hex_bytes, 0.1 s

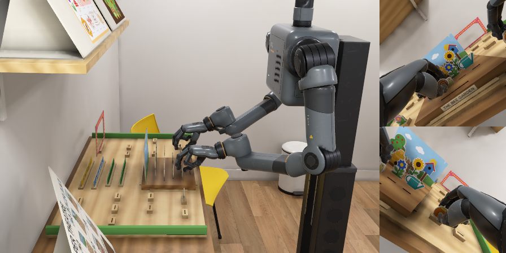R -12 659 1702, -40 92 -3, -91 -40 -9, 18, tips 17 36 124, 26 70 125, 6 71 125, -12 33 67. L 3 659 1490, -54 84 -2, 84 54 1, 10, tips 18 -46 121, 26 -73 125, 6 -72 125, -12 -33 68. Base. Camera 704, 1 31 95, 100 -3 0

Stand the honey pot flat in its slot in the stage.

800800800800800800D00800800800800800800800800800800800800800800800800800800DD1800800800800800800800800800800800800800800800
